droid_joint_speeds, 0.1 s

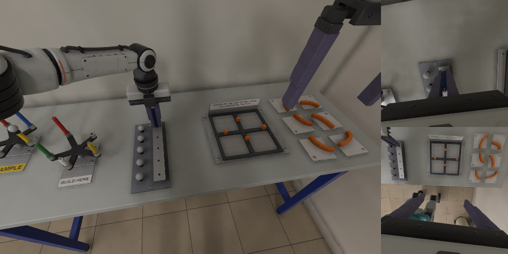R joints -24 130 51 111 131 -93 48, 360 -254 334, 0 0 -100, 0 -100 0, 128. L joints 93 10 -113 55 106 -73 48, 589 100 42, 1 0 -100, 10 -99 0, 11. Torso joints 389. Base. Camera 148 -5 516, 66 -4 -75, -6 -100 0

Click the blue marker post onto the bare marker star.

[0.00, 0.01, 0.00, 0.00, 0.00, 0.00, 0.00, 0.00, 0.20, 0.26, 0.07, 0.33, 0.00, -0.13, 0.05, 1.00, 0.000, 0.000, 0.000, 0.00]
